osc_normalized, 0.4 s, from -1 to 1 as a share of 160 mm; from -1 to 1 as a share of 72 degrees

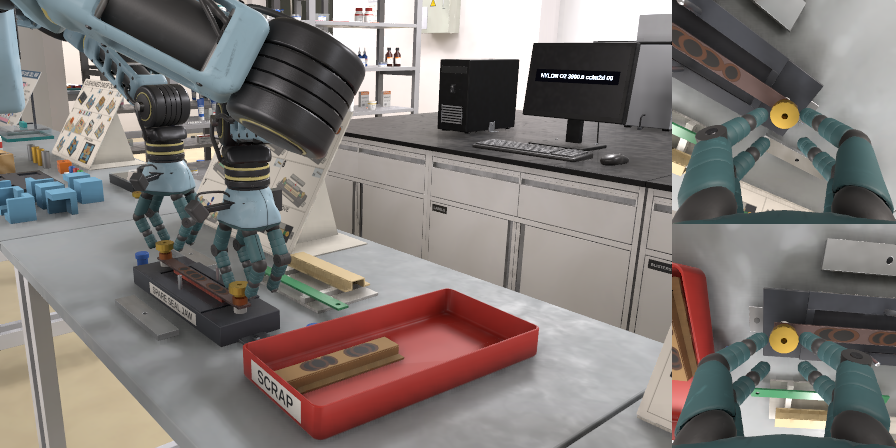R 371 -122 920, 0 0 -100, -8 100 0, 32, tips 18 -24 131, 19 24 131, -19 24 131, -19 -24 131. L 369 131 921, 0 0 -100, -56 83 0, 32, tips 19 24 131, 19 -24 131, -19 -24 131, -19 24 131. Base. Camera -53 -843 1232, 60 75 -27, 78 -62 0

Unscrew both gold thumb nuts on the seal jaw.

[-0.012, 0.026, -0.001, 0.000, 0.001, 0.196, 0.54, 0.006, -0.007, 0.001, 0.000, 0.022, 0.001, 0.000, -0.021, 0.000, 0.000, 0.021, 0.000, -0.018, 0.019, -0.003, 0.000, 0.001, 0.193, 0.83, 0.002, -0.044, -0.012, 0.000, 0.073, -0.024, 0.000, 0.069, -0.025, 0.000, -0.070, -0.025, 0.000, 0.000, 0.000]
